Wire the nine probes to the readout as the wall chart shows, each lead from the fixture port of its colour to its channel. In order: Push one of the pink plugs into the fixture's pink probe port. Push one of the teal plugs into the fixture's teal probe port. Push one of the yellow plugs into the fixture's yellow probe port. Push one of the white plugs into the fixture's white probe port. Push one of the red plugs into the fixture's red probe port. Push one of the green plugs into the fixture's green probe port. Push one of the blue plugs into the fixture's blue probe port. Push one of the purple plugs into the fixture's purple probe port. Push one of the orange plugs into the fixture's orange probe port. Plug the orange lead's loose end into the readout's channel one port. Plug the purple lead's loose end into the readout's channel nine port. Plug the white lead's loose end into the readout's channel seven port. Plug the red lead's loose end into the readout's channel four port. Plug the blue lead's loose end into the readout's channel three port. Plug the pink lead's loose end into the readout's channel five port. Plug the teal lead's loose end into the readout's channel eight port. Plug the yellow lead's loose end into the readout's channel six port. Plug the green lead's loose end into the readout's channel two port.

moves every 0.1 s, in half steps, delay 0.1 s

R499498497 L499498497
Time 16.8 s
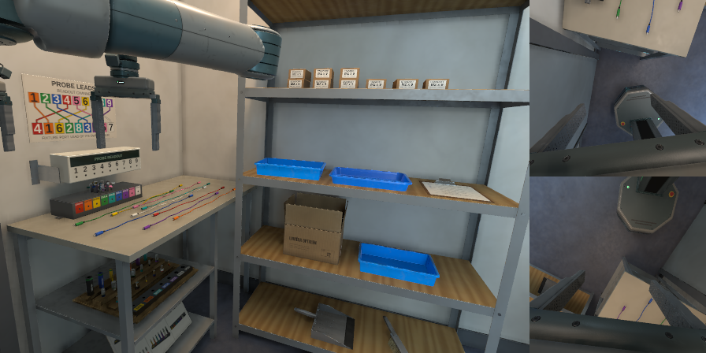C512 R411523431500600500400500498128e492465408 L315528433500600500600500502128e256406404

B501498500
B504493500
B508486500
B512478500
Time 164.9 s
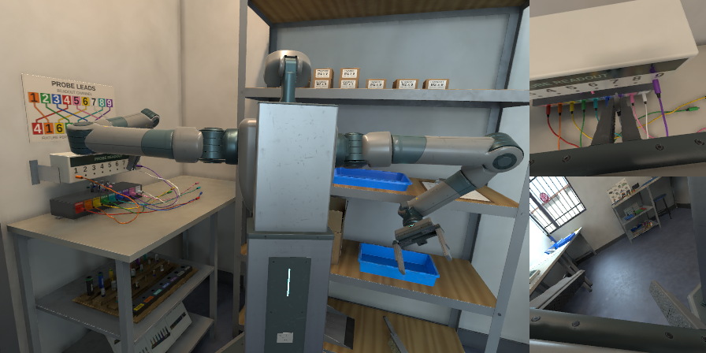C512 R625604445475533409431559541128e680518466 L342565578458589515533500594010e349522488

L474496511498502499500
L471496512
L469496511
L469498511
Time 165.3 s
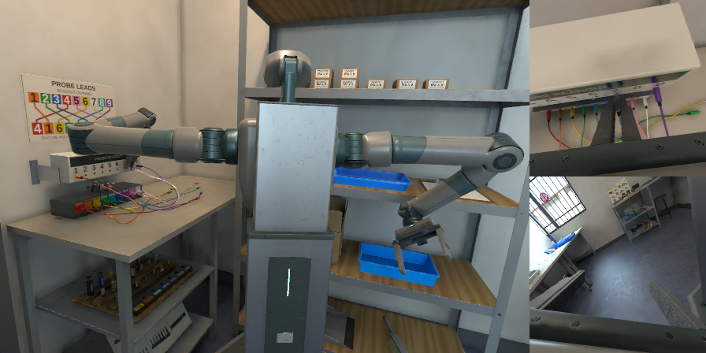C512 R625604445475533409431559541128e680518466 L338565580459590514534501594010e349523489

L473498508503500503500
hold
hold
hold
hold
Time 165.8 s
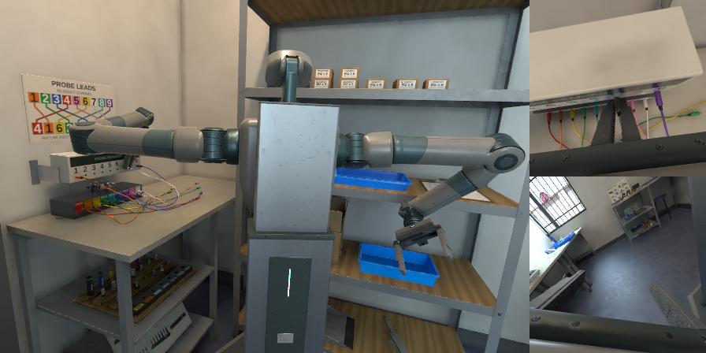C512 R625604445475533409430559541128e680518465 L336565581460591514534501594010e349523490

L493498501
L503498499
L503498497
hold
hold
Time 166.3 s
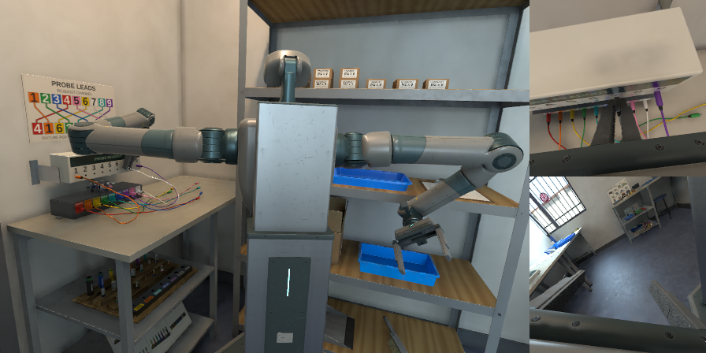C512 R625604445475533409431559541128e680518466 L336565581458589515534500594010e349523489

hold
hold
L503496497
hold
L506496496
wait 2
L506496496500500500514
hold
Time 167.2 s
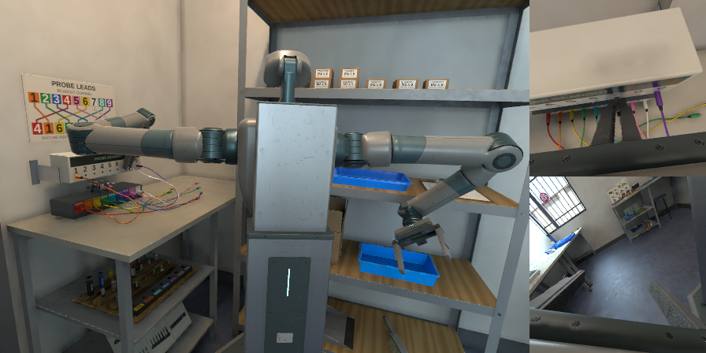C512 R625604445475533409431560541128e680518466 L336565581457589516534500594010e349523489

hold
hold
L503494499
L509476495
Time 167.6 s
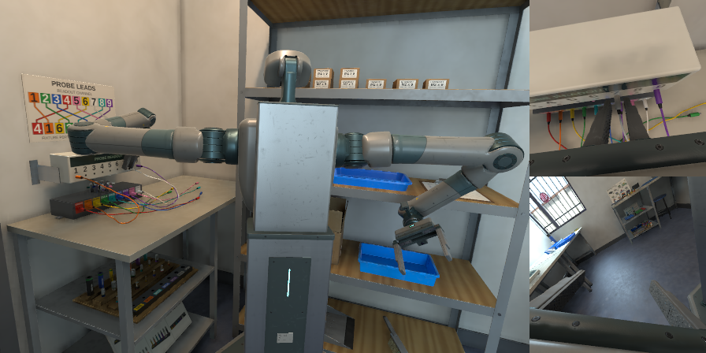C512 R625604445475533409431559541128e680518465 L337565580457589516534500594024e349523489

L522454494
L552454500500508500500
L582470511500518500500
L599494522500530500500
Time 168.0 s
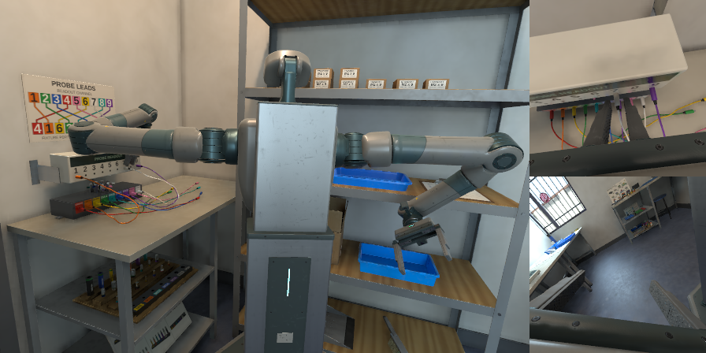C512 R625604445475533409431559541128e680518466 L341559580458589516535500594024e349522490

L604514531500536500500
L599528533502540501500
L593532532502542501500e502502520
L587534530502542501500e501502518
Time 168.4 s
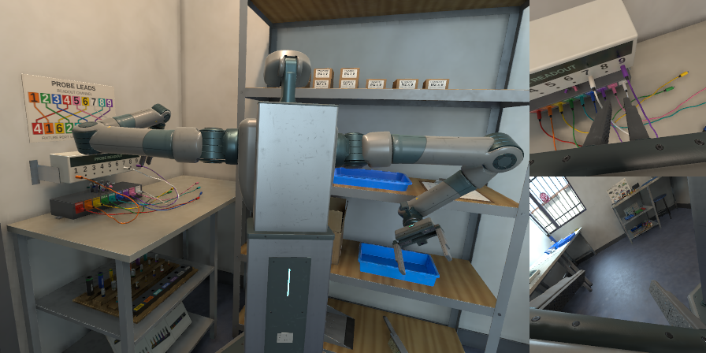C512 R625604445475533409431559541128e680518466 L356560585461589523551500586024e350523495

L585534531502544501500e502502516
Re499500502 L581536530502544501500e502504516
L577536528502544501500
L577536528502542501500
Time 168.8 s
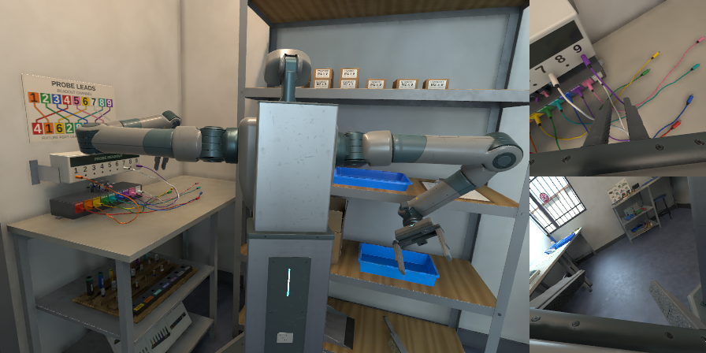C512 R625604445475533409431559541128e680517466 L374567592468588535574500568024e350524498

L577536528503542499500
L577540528501542498500
L577540528503542499500
L580544527502544501500
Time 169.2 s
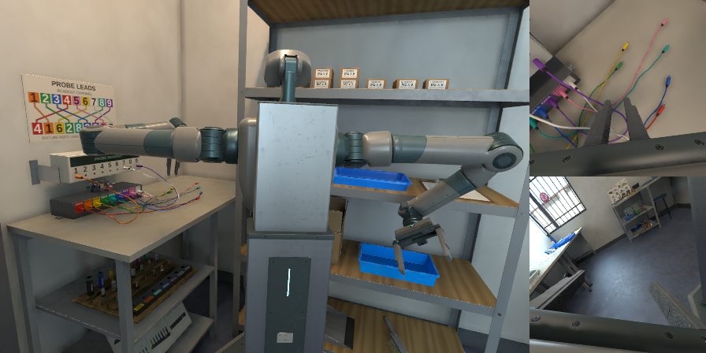C512 R625604445475533409431559541128e680517466 L387574597478588543589500546024e350525502

L582548528503544499500
L585554529503542499500
L587560530503540499500
L582568528503534499500e515524547
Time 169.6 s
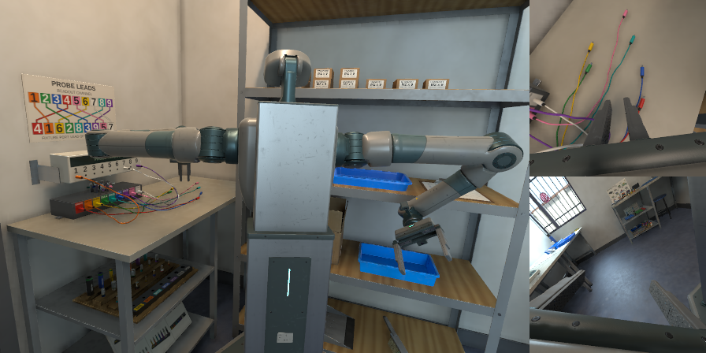C512 R625604445475533409431559541128e680517466 L400581602488587547597500524024e352529508

L566570523503528499500
L542548513
L518522503500508500500
hold
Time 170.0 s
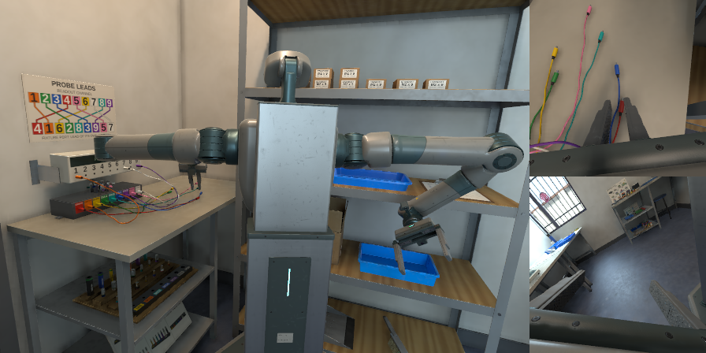C512 R625604445475533409431559541128e680518465 L414594608498587550600500504024e354533515

L501498498
hold
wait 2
L496498498
L496500500
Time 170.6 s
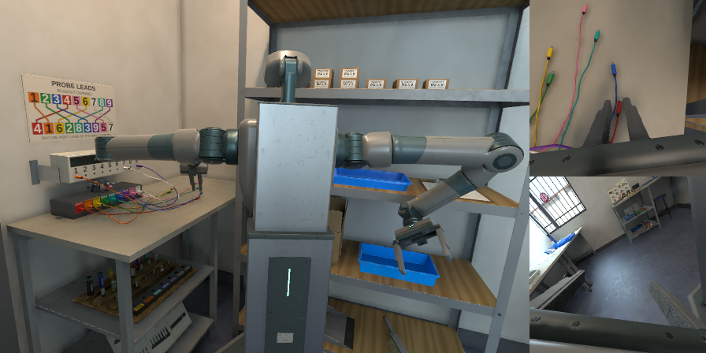C512 R625604445475533409431559541128e680518466 L415595608499587550600500503024e354534516

L496500500
hold
hold
hold
